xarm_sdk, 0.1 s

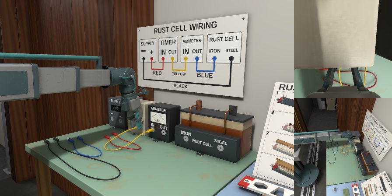R 810 52 851, 29 0 -96, 0 -100 0, 24. Camera 103 -687 1141, 71 68 -16, 69 -72 0
arm.set_servo_cartesian([810.1, 52.3, 851.5, -179.8, -16.7, -0.3])
arm.set_gripper_position(214)

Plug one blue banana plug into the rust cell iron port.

arm.set_servo_cartesian([807.6, 52.5, 855.5, -179.8, -16.6, -0.3])
